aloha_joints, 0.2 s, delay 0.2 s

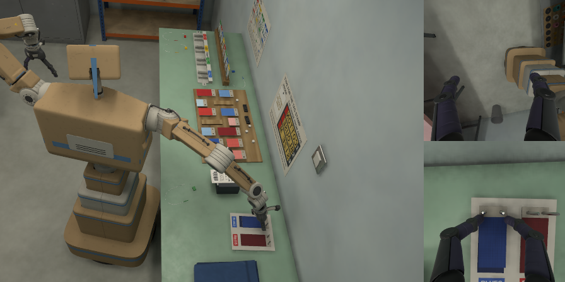R joints 69 128 -136 66 -12 22 -138, -147 -806 28, 6 -36 -93, -99 -17 0, 37, tips 0 -28 146, 0 26 147. L joints -9 132 18 124 -67 35 -128, 288 413 235, 0 0 -100, 0 -100 0, 126, tips 0 75 146, 0 -74 147. Torso joints 450. Base. Camera -915 -454 1528, 62 -2 -79, 16 -98 15
[-0.150, 2.304, 0.315, 2.162, -1.164, 0.613, -2.230, 1.00, 0.000, 0.075, 0.146, 0.000, -0.074, 0.147, 1.206, 2.228, -2.369, 1.160, -0.205, 0.377, -2.413, 0.30, 0.000, -0.028, 0.146, 0.000, 0.026, 0.147, 0.450, 0.000, 0.000, 0.000]

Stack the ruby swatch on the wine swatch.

[-0.150, 2.304, 0.315, 2.162, -1.164, 0.613, -2.230, 1.00, 0.000, 0.075, 0.146, 0.000, -0.074, 0.147, 1.206, 2.228, -2.369, 1.160, -0.205, 0.377, -2.413, 0.36, 0.000, -0.032, 0.146, 0.000, 0.031, 0.147, 0.450, 0.000, 0.000, 0.000]
